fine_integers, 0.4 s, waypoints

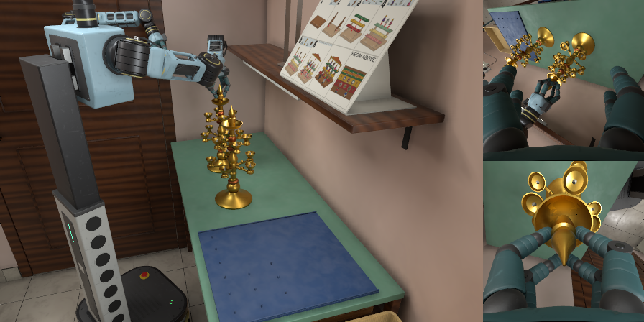R 561 -36 358, 0 0 -100, -98 17 0, 23, tips 19 -19 130, 19 20 131, -19 6 126, -19 -6 126. L 460 201 485, -2 -59 -81, 56 66 -50, 112, tips 19 66 131, 19 -66 131, -19 -66 131, -19 66 131. Base. Camera -424 -1176 782, 63 63 -45, 71 -71 -1
56140,-3589,35846,20185,-24041,-66,2339,1863,-1948,13038,1857,2011,13119,-1857,628,12584,-1857,-631,12588,46030,20110,48537,8353,27105,-8933,11170,1859,6611,13104,1857,-6609,13103,-1857,-6609,13104,-1857,6614,13101,0,0,0

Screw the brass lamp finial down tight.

57554,-4721,35846,5814,-30836,28,946,1872,-554,12572,1857,-88,12323,-1857,138,12363,-1857,-140,12366,45988,20029,48535,8356,27107,-8930,11170,1859,6611,13104,1857,-6609,13103,-1857,-6609,13104,-1857,6614,13101,-14,-30,0
